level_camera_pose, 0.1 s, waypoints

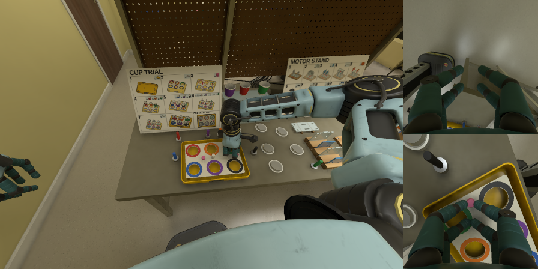R 134 522 309, 19 98 -8, -37 0 -93, 9, tips 19 -13 131, 19 13 130, -19 6 128, -19 -9 129. L -509 406 133, 0 100 0, -47 0 88, 24, tips 19 20 131, 19 -20 131, -19 -20 131, -19 20 131. Base. Head -18 52. Camera 566, 0 79 61, 100 0 0
R534631327519598492463500407009t500500500i500500500m500500500r500500500 L373601283500600500453500588024t500500500i500500500m500500500r500500500 B500500500 E500500

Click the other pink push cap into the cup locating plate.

R534630327519598492463500407018t500495499i500505500m500506500r500493501 E502500
